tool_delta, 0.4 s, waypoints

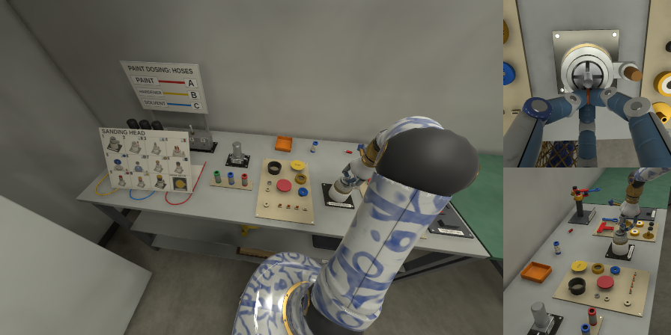R 415 555 438, 5 98 19, 77 8 -63, 0, tips 0 -7 146, 8 5 146, -6 3 146. Base. Head 9 47. Camera 1563, 0 73 68, 100 0 0

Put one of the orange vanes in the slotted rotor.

R504498507490483500500t500504498i496496497m502500499 B500500500 E499499
